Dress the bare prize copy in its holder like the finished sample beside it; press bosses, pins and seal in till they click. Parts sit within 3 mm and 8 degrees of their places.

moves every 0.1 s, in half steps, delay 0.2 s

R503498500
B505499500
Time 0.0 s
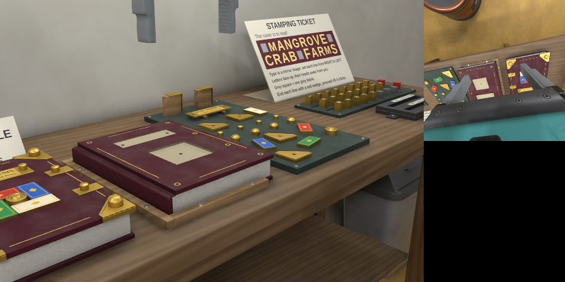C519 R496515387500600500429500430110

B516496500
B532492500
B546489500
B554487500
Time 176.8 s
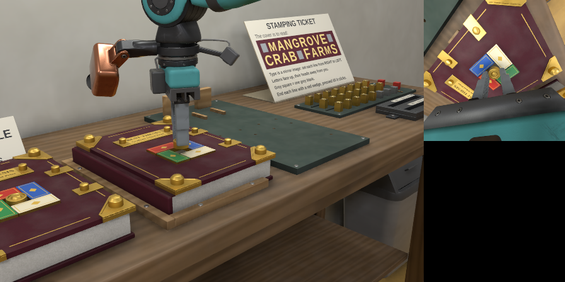C519 R488566440500600500526500403025

R502520501
R502520501
R502522501
R502520501
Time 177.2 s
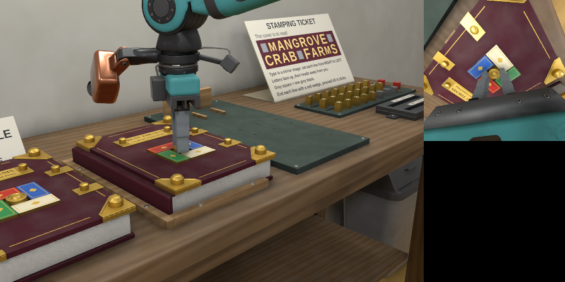C519 R488568440500600500526501403025

R502508501
R502494501
R502492499
hold
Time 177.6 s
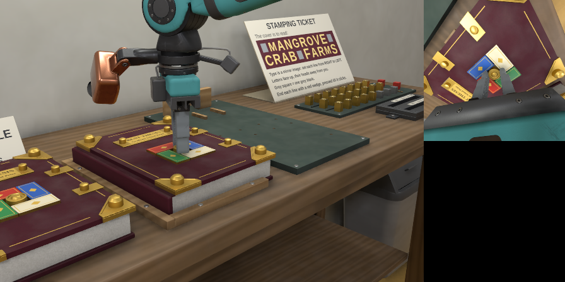C519 R488568440500600500526500403025

hold
hold
hold
R502498501
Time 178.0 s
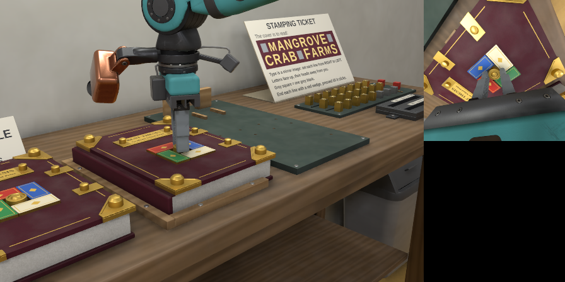C519 R488567440500600500526500403025

R502502501
hold
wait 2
R502498501500500500510
R502498501500500500508
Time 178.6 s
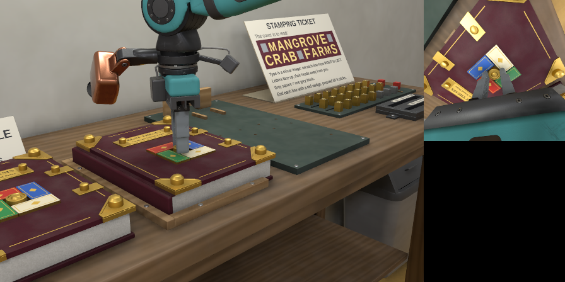C519 R488568440500600500526500403025

hold
hold
R504492499
R502482499
R502478499
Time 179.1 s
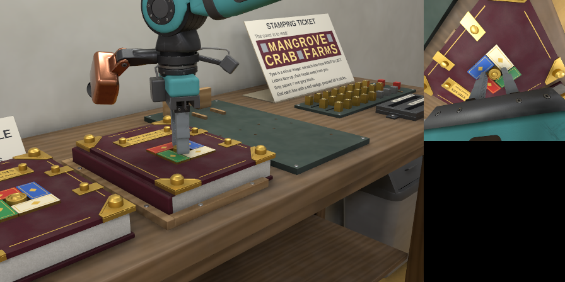C519 R488568440500600500526500403033

R502482499
hold
hold
hold
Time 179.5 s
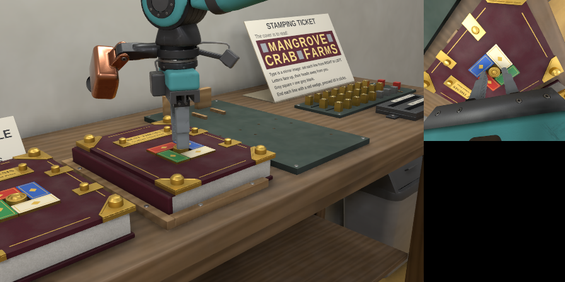C519 R488565440500600500526500403033

R502498501500500500467
hold
hold
hold
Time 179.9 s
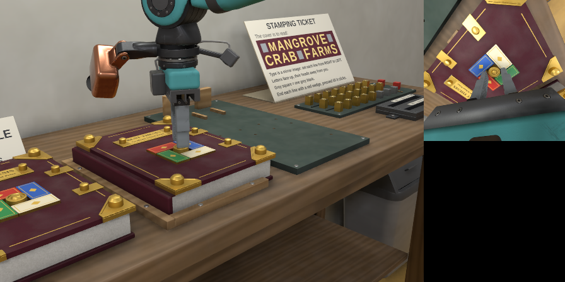C519 R488565440500600500526500403007

hold
R502500501
R502506501
R502520499
R502530499
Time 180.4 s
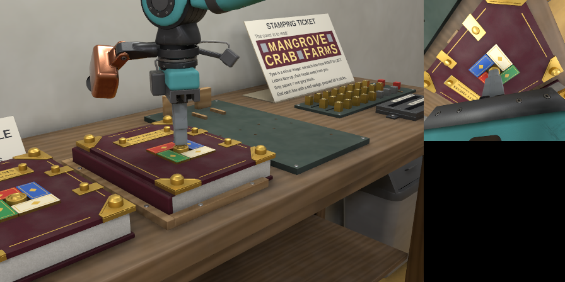C519 R488566440500600500526500403000

R502528499
R502526499
R502514499
R502502499
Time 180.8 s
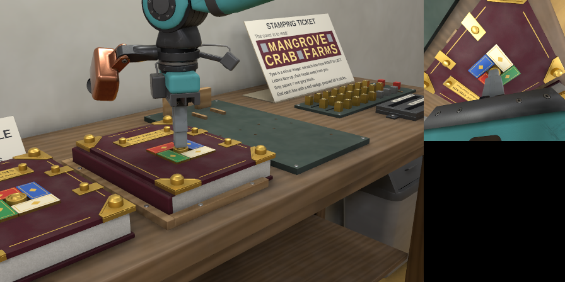C519 R488567440500600501526501403000

R502500499
hold
hold
R502488499499500502540
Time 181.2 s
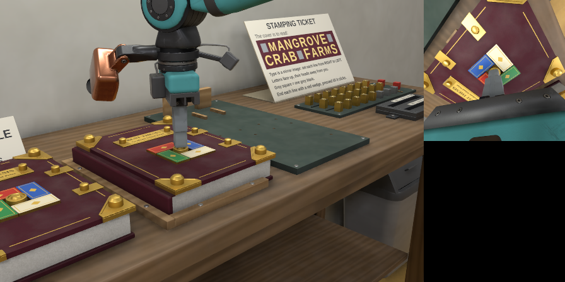C519 R488567440500600500526500403000

R504474499499500502540
R504454499500500500540
R504434499500500500540
R500410500500500500524
R502392501
